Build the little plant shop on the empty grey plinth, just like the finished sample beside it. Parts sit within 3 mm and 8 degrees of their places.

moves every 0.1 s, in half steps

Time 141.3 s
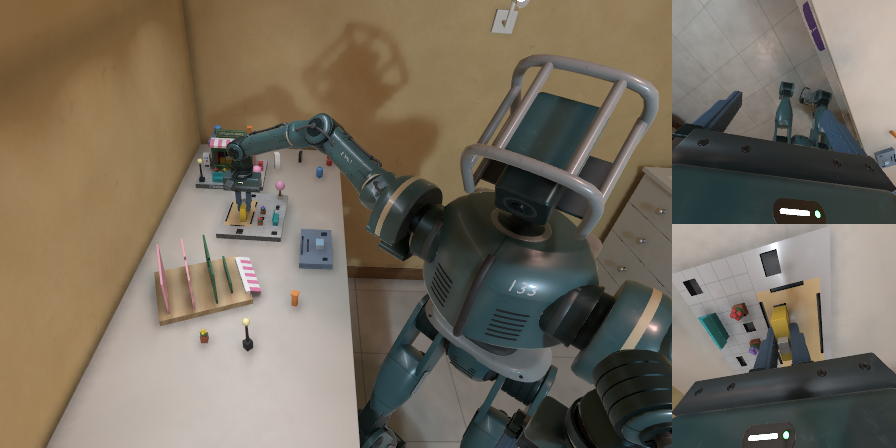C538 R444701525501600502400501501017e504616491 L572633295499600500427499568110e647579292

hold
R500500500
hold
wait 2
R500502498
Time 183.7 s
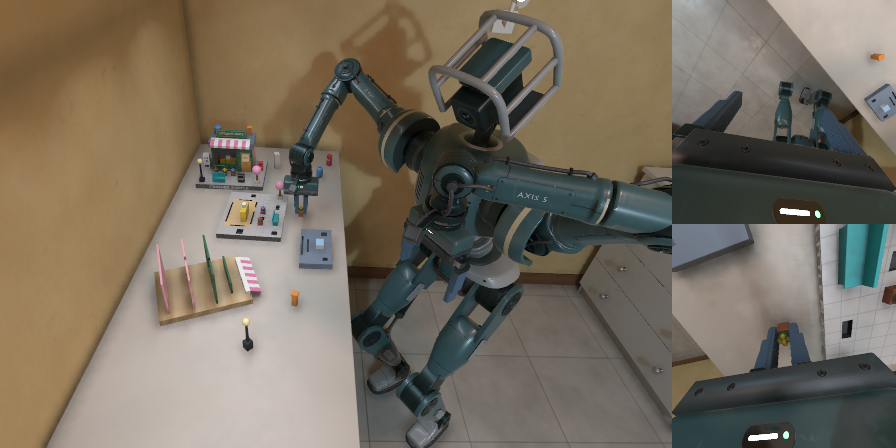C538 R489710537501600502400501500016e522607582 L553633384499600500447499585110e625579362

R497474497
R491448496
R472436487
R452438478
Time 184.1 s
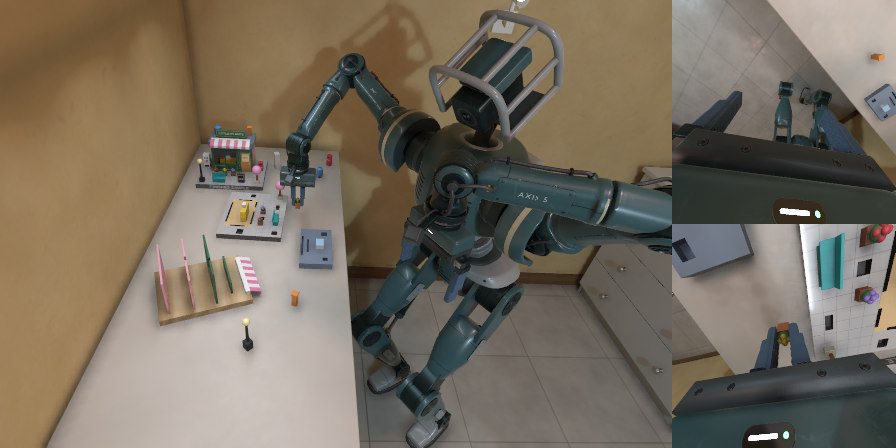C538 R484699535501600503400501500016e524603581 L553633384499600500447499585110e625579362

R429452469500498500500
R418470464e459590501
R431488471
R453498481
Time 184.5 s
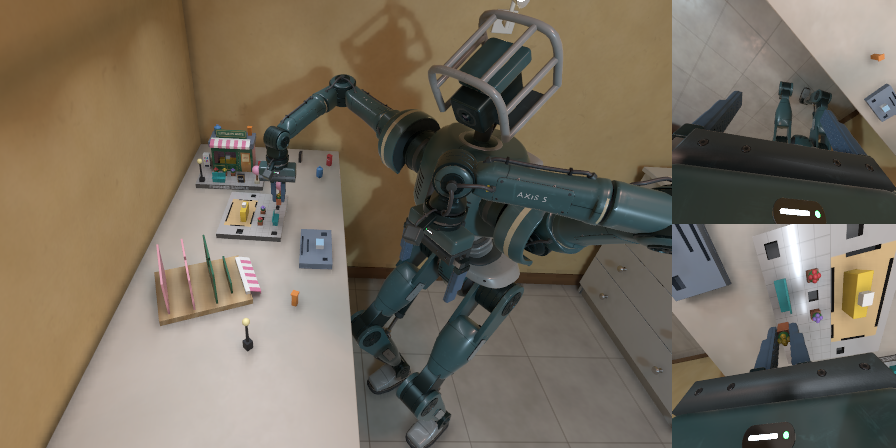C538 R471694529502600503400502500016e518619582 L553633384499600500447499585110e625579362

R464502485e493652496
R466504488e487634476
R465502483
R463516481
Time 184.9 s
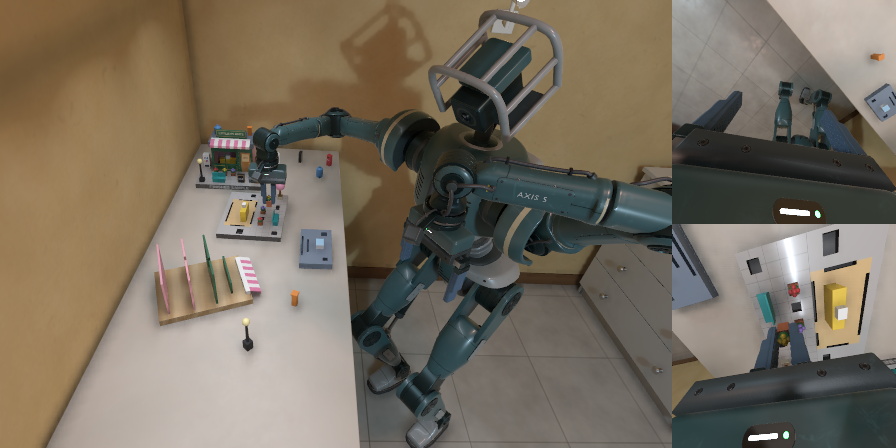C538 R462695526502600502400502500016e515646578 L553633384499600500447499585110e625579362

R461534481
R471544485
R485540492
R497526497500498502500
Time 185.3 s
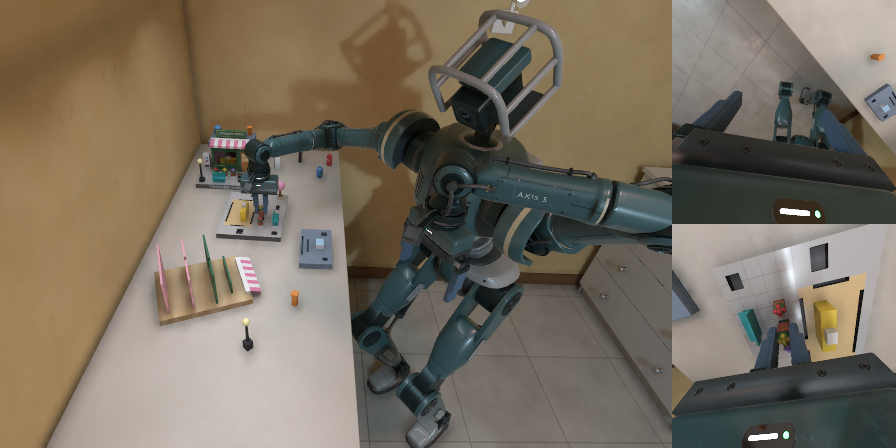C538 R457703523502600503400502500016e511655572 L553633384499600500447499585110e625579362

R500510500
hold
hold
R500500500
R500504502500502500500
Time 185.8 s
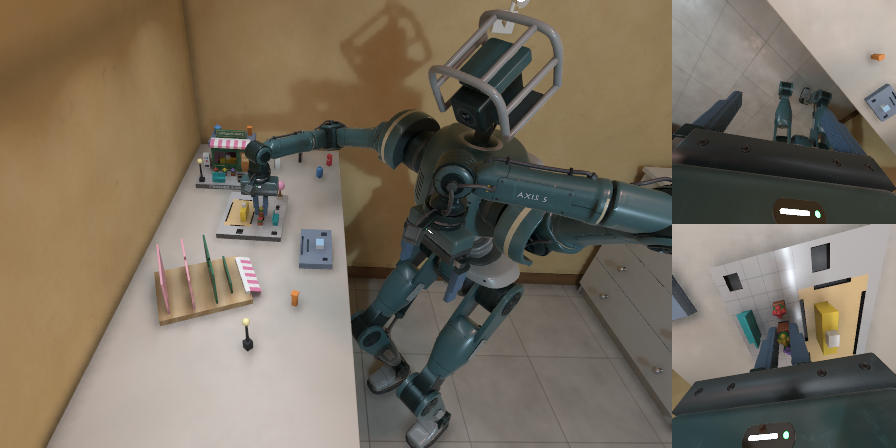C538 R457704523501600503400501500016e512655572 L553633384499600500447499585110e625579362

R499510504
R501510504500502500500
R500506502
R500504500
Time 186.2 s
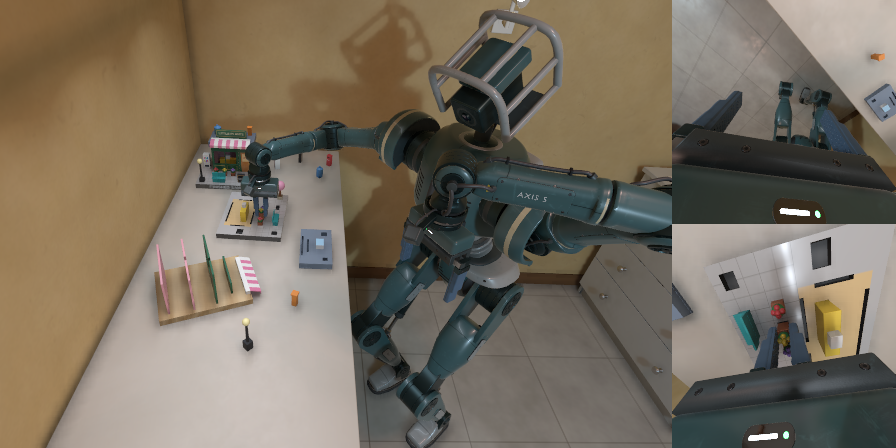C538 R457706524501600503400501501016e512655572 L553633384499600500447499585110e625579362

R500506500
R500506500
R500508500
R500512500
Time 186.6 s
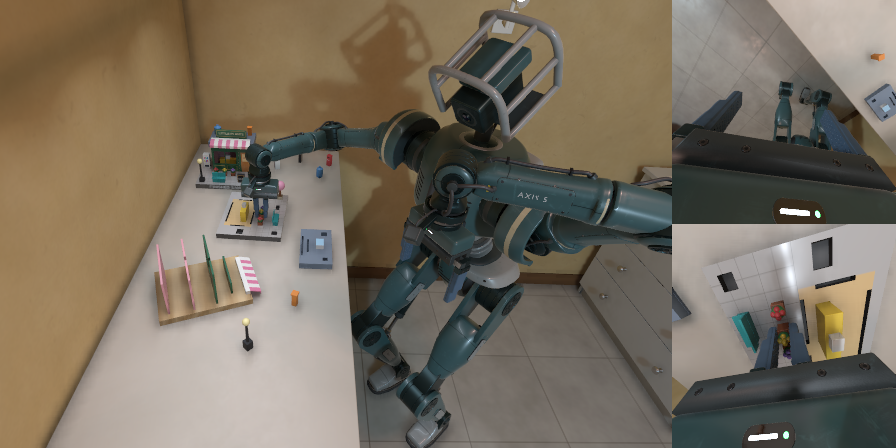C538 R457707524501600502400501501016e512656572 L553633384499600500447499585110e625579362

R500510500
R500510500
R500510500
hold
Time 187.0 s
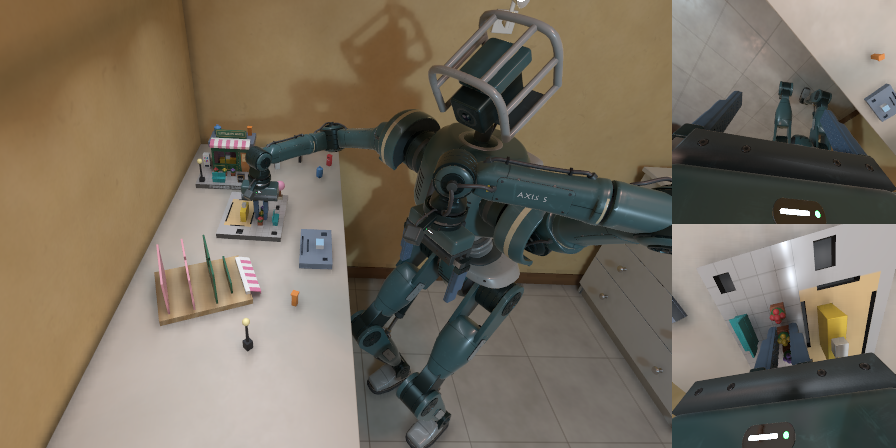C538 R457709524501600503400501501016e513656572 L553633384499600500447499585110e625579362

hold
R500502500500500500513
R500500500
hold
hold
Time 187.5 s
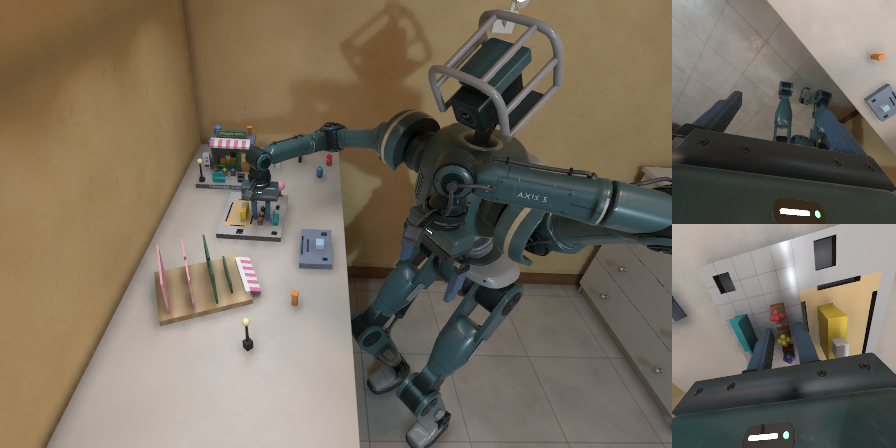C538 R457709524501600503400501501029e513657572 L553633384499600500447499585110e625579362

hold
hold
R499472504
R500446510500498500511
R501432531500496500500
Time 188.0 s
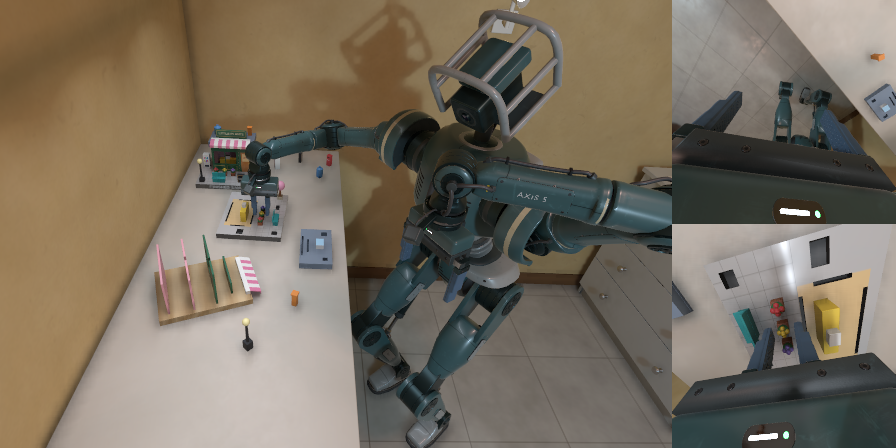C538 R457703525501600503400501500029e512654573 L553633384499600500447499585110e625579362

R502434554500494500500
R503452558
R502472552500496498500
R501484548500494498500
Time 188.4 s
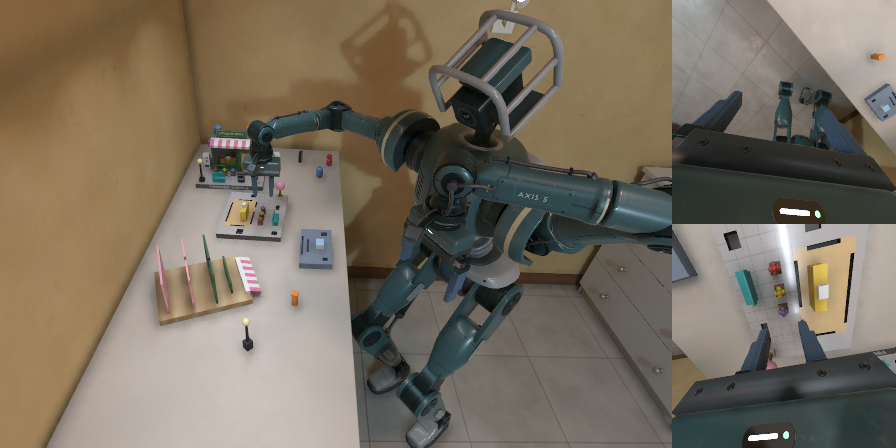C538 R458692536501600503400501497040e516639581 L553633384499600500447499585110e625579362

R500486545500494500500e512356511
R501482558500494500500e518362502
R500480588500492500500e532398503
R499484609500490502500
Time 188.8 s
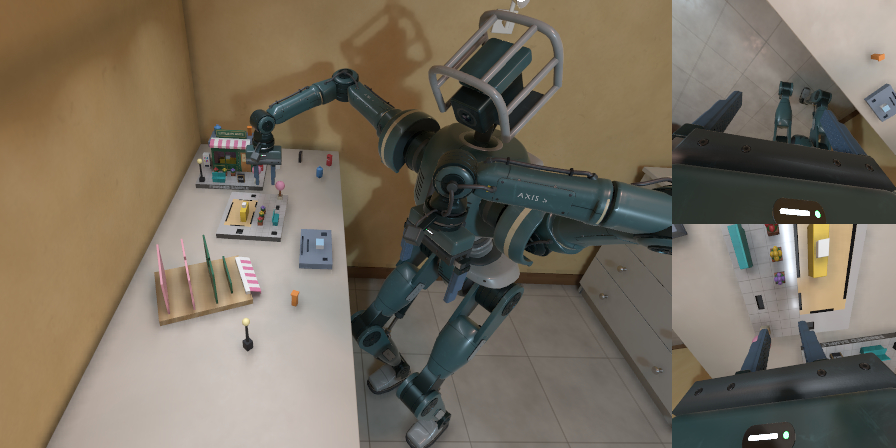C538 R458689549502600503400502491040e520612582 L553633384499600500447499585110e625579362

R500490613500488502500
R502494612500488500500
R502498612500488498500
R502502612502488500500
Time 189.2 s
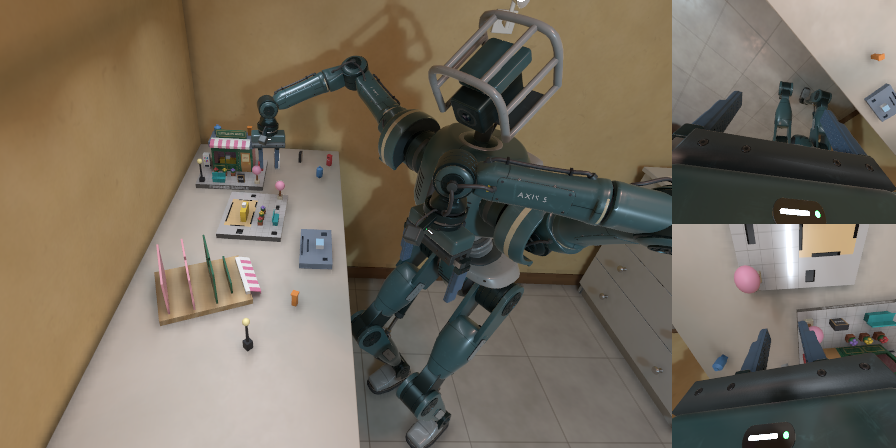C538 R458687573501600502402502482040e527605584 L553633384499600500447499585110e625579362

R502504613502486500500
R500504611500486500500
R500508611500486500500
R499514607502488500500
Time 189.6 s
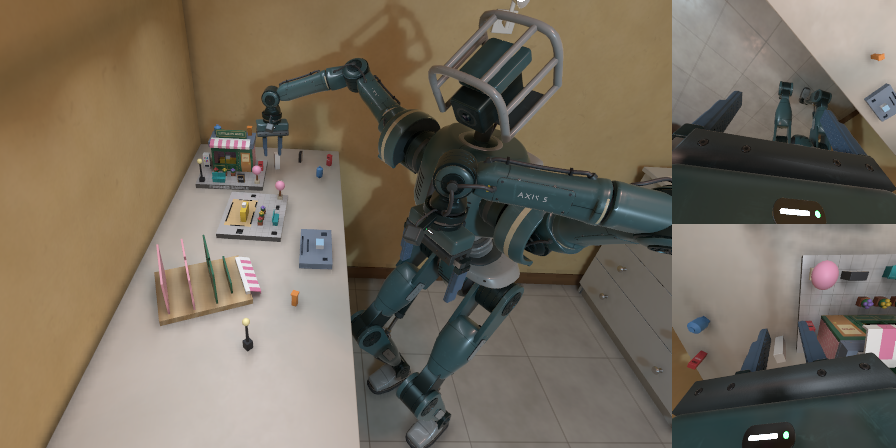C538 R459688598501600502404501473040e528608585 L553633384499600500447499585110e625579362

R500520597502488500500
R501526574502490500500
R501530549
R500524525
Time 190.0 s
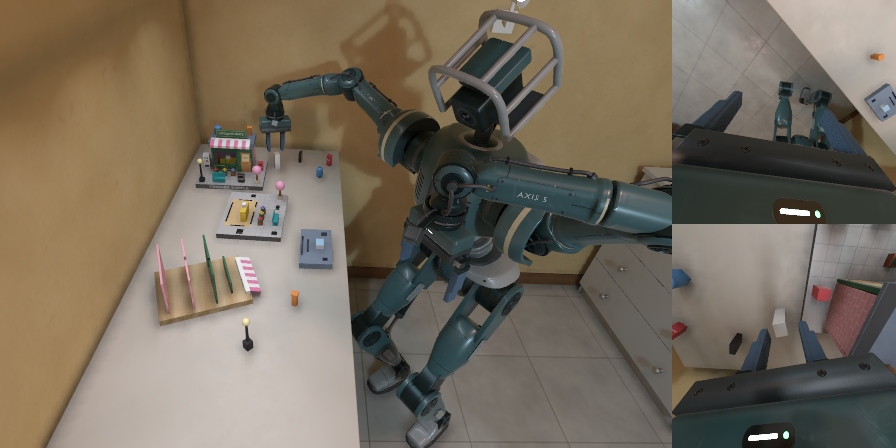C538 R459692613501600502406502467040e525616586 L553633384499600500447499585110e625579362

hold
hold
hold
hold
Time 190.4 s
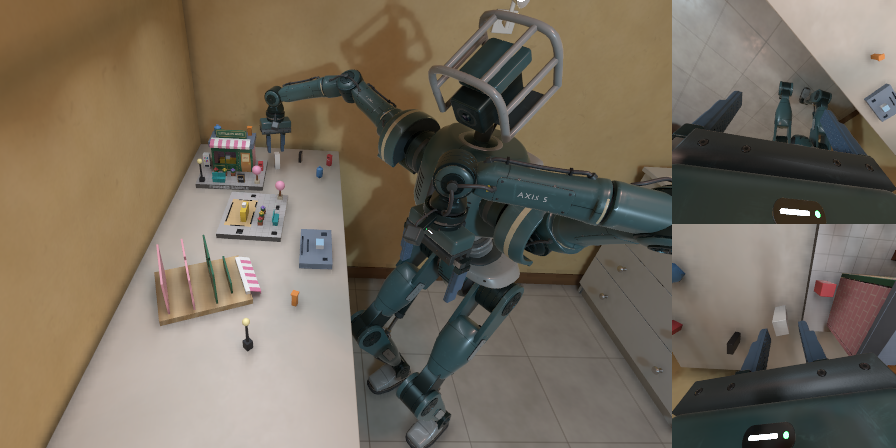C538 R460694615501600502406502467040e525617586 L553633384499600500447499585110e625579362

R502512499500498498500
R507524497499498498500
R506536499
R502538500
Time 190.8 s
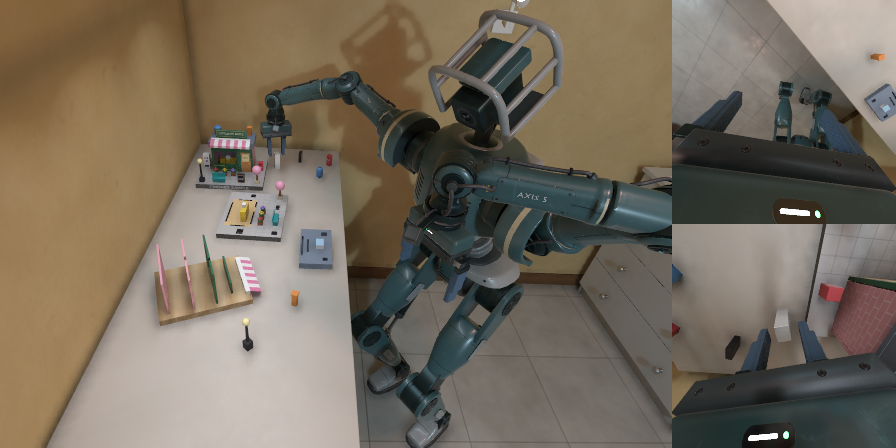C538 R460698615502600502406502466040e524618586 L553633384499600500447499585110e625579362

R500532500
R500522500
R500510500
hold
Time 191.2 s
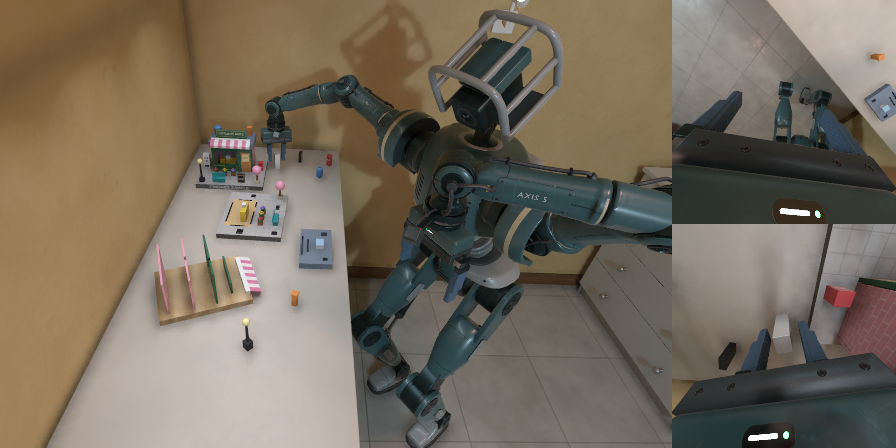C538 R460704615502600502406502466040e523621585 L553633384499600500447499585110e625579362

hold
R500500500500500500472
hold
hold
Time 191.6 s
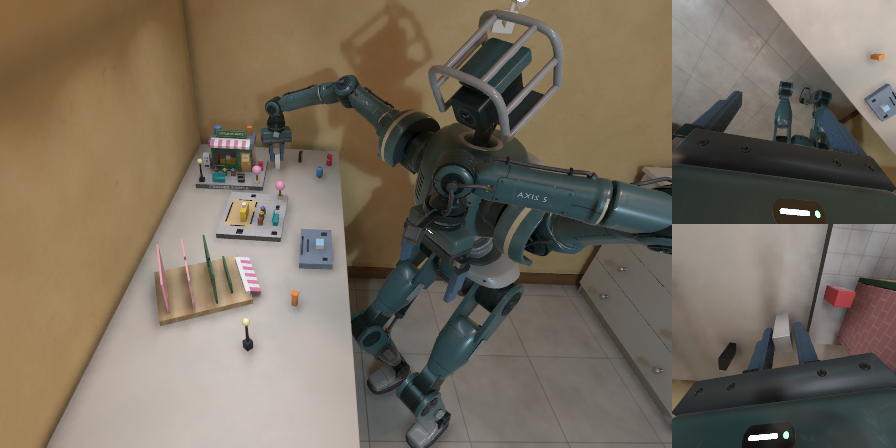C538 R461704615502600502406502466023e523621585 L553633384499600500447499585110e625579362

hold
hold
hold
R500500500500500500492
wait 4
R500470500
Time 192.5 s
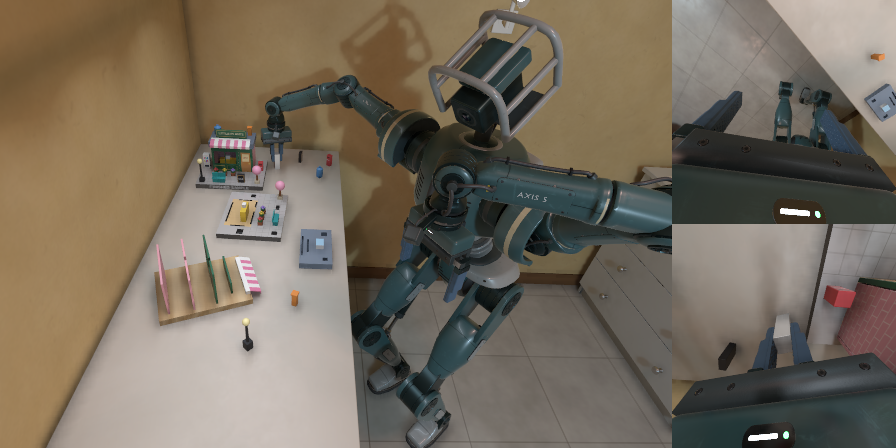C538 R461704615502600502406503466019e523621585 L553633384499600500447499585110e625579362

R500440498
R498422489
R496422474500502500500e516456500
R492430447500506500500e515452497
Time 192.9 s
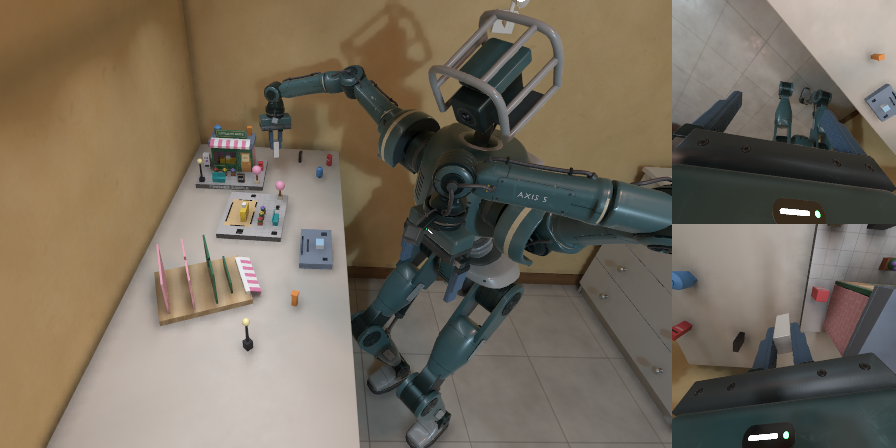C538 R460687611501600502406502467019e526613586 L553633384499600500447500585110e625579362

R490442420500508500500e514454495
R488456403498508500500e508466494
R484468395498510500500e500478492
R483480391498510500500e492488492
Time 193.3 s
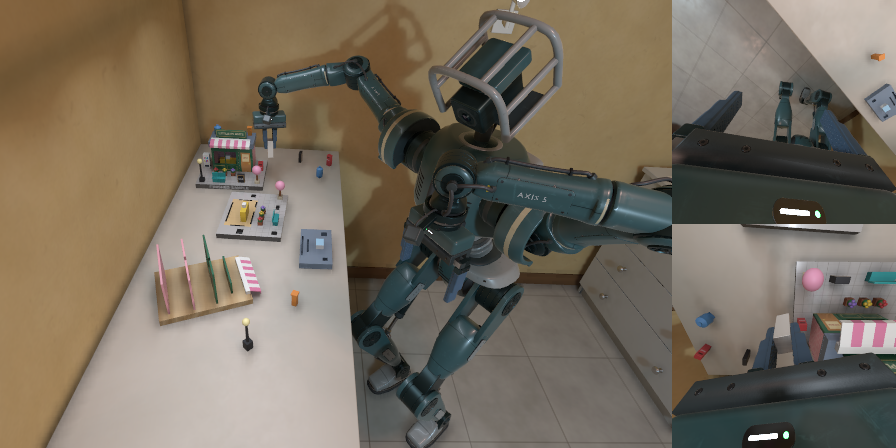C538 R456679590502600502404502474019e528605584 L553633384499600500447500585110e625579362

R485486390498510500500e485498492
R485490390498510500500e480504491
R483492389500510500500e472514489
R483496389500510500500e468524488
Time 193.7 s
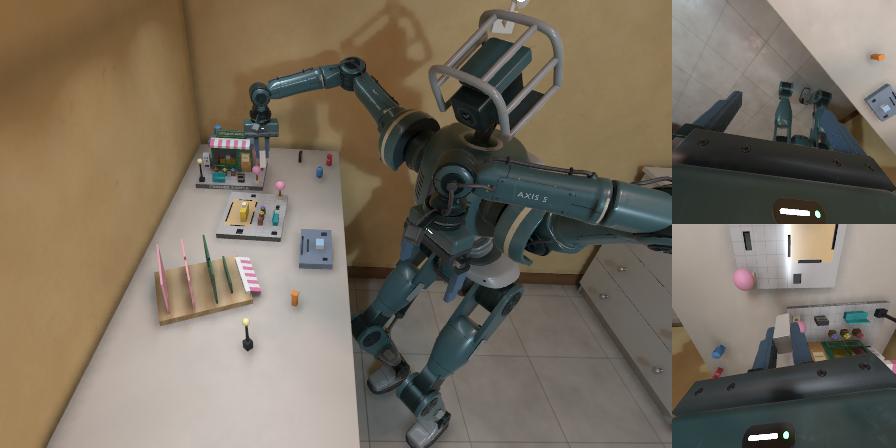C538 R453677569502600503402502480019e524605582 L553633384499600500447500585110e625579362

R483498389498510500500e461530485
R485498398498510500500e459524480
R485500406500510500500e460500470
R483502406500510502500e457472455
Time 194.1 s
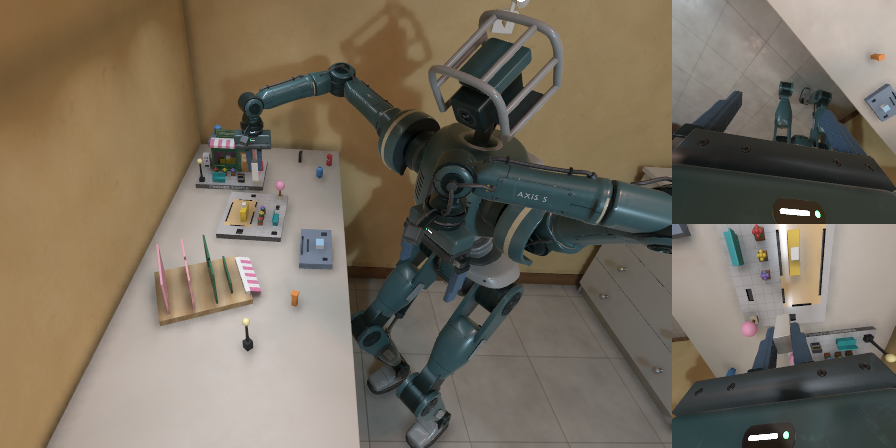C538 R449677544502600503401502488019e515609578 L553633384499600500447500585110e625579362

R482504395498510501500e451456437
R483510389498510501500
R481516389498510500500
R482526395498510500500
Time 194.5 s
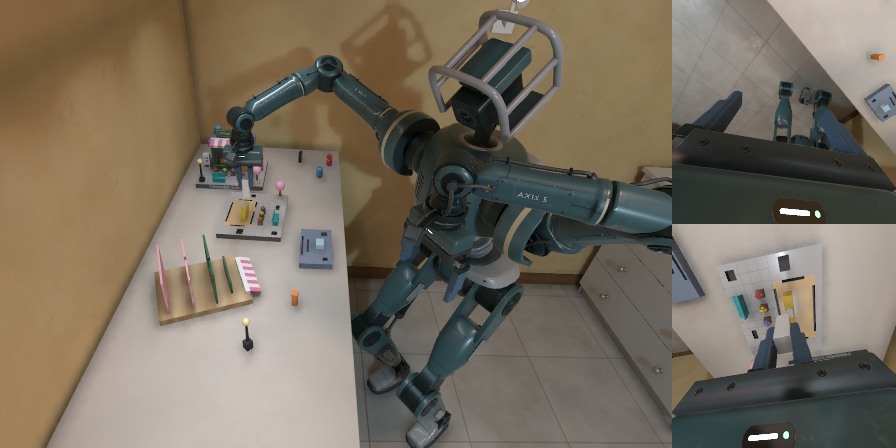C538 R445680521502600503400502495019e504601562 L553633384499600500447500585110e625579362

R483538399500510502500
R486552421500508502500
R489564444
R492562471498502501500
